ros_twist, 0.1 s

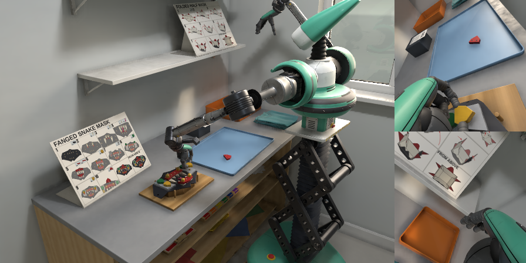R 509 -333 569, 0 0 -100, 99 10 0, 96, tips 15 -12 123, 21 106 124, 4 106 125, -13 107 122, -28 104 102. L 335 507 76, -7 -3 -100, -44 90 1, 12, tips 18 -28 107, 18 -65 108, 6 -45 63, -10 -43 56, -22 -42 51. Base. Camera -637 1414 827, 65 -65 -40, -71 -70 -2

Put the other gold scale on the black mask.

right_twist: {linear: {x: 0.000, y: 0.000, z: 0.000}, angular: {x: 0.00, y: 0.00, z: 0.00}}
right_gripper: {position: 0.096}
right_thumb: {thumb_x: 0.000, thumb_y: 0.000, thumb_z: 0.000}
right_index: {index_x: 0.000, index_y: 0.000, index_z: 0.000}
right_middle: {middle_x: 0.000, middle_y: 0.000, middle_z: 0.000}
right_ring: {ring_x: 0.000, ring_y: 0.000, ring_z: 0.000}
right_little: {little_x: 0.000, little_y: 0.000, little_z: 0.000}
left_twist: {linear: {x: 0.000, y: 0.000, z: 0.000}, angular: {x: 0.00, y: 0.00, z: 0.00}}
left_gripper: {position: 0.000}
left_thumb: {thumb_x: 0.000, thumb_y: 0.000, thumb_z: 0.000}
left_index: {index_x: 0.000, index_y: 0.000, index_z: 0.000}
left_middle: {middle_x: 0.000, middle_y: 0.000, middle_z: 0.000}
left_ring: {ring_x: 0.000, ring_y: 0.000, ring_z: 0.000}
left_little: {little_x: 0.000, little_y: 0.000, little_z: 0.000}
cmd_vel: {linear: {x: 0.000, y: 0.000}, angular: {z: 0.00}}
